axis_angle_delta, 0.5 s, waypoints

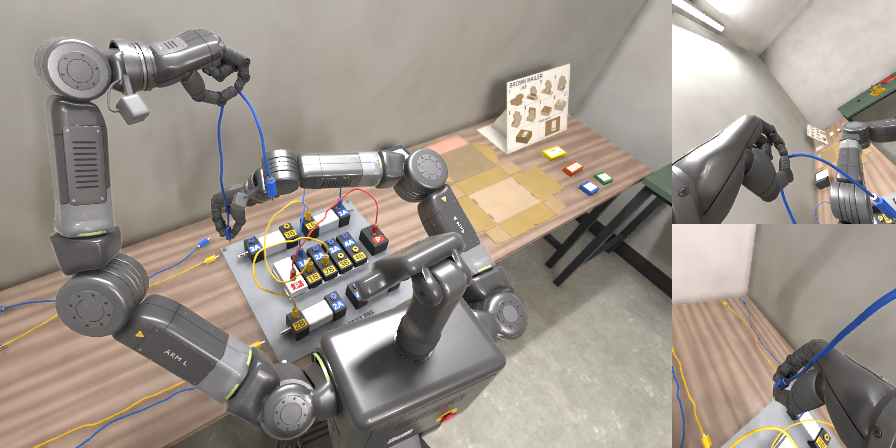R 424 231 1140, -16 19 -97, 78 63 0, 7, tips 15 33 124, 24 52 125, 5 57 125, -10 41 58, -21 41 52. L 392 180 1507, 16 -63 -76, -20 74 -65, 0, tips 18 -39 107, 20 -52 109, 7 -45 63, -10 -43 56, -22 -42 51. Base. Camera -171 291 1863, 56 -32 -76, -39 -92 10

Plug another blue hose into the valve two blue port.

right position: 2.8 -10.9 -0.7; rotation: -0.01 -0.82 0.58 3.9; gripper: 0.0; thumb: 0.3 2.2 -0.8; index: -0.3 -1.0 -0.4; middle: 0.0 -0.9 -0.5; ring: 0.0 0.1 -0.1; little: 0.0 0.0 0.0
left position: 2.5 -7.6 -1.8; rotation: 0.55 0.34 0.76 11.5; thumb: 0.0 -0.8 -0.5; index: 0.1 0.9 -0.6; middle: 0.0 0.0 0.1; ring: 0.0 0.1 0.0; little: 0.0 0.0 0.0
base: 0.0 0.0 0.0
